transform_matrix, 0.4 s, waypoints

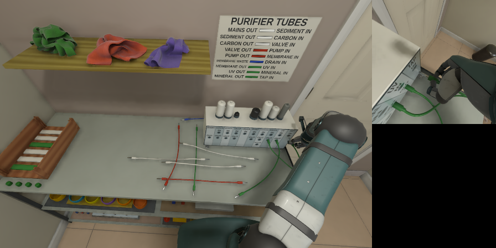R 585 -395 926, 30 42 -85, 0 -90 -44, 0, tips 18 37 105, 18 59 107, 6 45 62. Base. Head 2 48. Camera 19 176 1710, 67 2 -74, 4 -100 0
matrix: 0.954 -0.003 0.300 0.585 -0.136 -0.896 0.423 -0.395 0.268 -0.445 -0.855 0.926; gripper: 0.000; thumb: 0.018 0.037 0.105; index: 0.018 0.059 0.107; middle: 0.006 0.045 0.062
base: 0.000 0.000 0.000
head: 0.036 0.839

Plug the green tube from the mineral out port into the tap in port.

matrix: 0.955 0.005 0.297 0.595 -0.127 -0.896 0.426 -0.397 0.268 -0.444 -0.855 0.931; thumb: 0.020 0.055 0.094; index: 0.022 0.041 0.095
